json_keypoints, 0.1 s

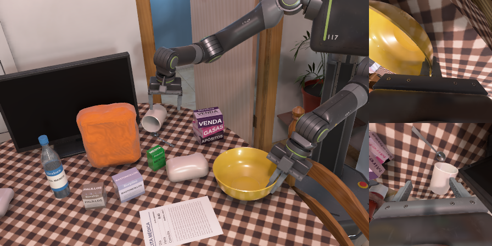R 486 -594 115, -11 -18 -98, 45 -89 11, 92. L 702 -139 52, 33 -37 -87, 25 92 -30, 4. Camera 1444 -18 761, -74 -39 -55, -42 90 -6
{"right": {"points": [499.1, -572.4, 232.1, 461.0, -544.0, 108.5, 511.3, -643.0, 120.8]}, "left": {"points": [663.0, -94.5, 156.6, 705.4, -127.8, 48.7, 699.3, -149.9, 55.8]}}

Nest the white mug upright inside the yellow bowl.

{"right": {"points": [492.2, -582.9, 226.0, 459.1, -562.7, 99.4, 487.9, -667.7, 124.4]}, "left": {"points": [663.1, -94.5, 156.7, 704.7, -129.2, 49.1, 699.6, -147.9, 55.1]}}
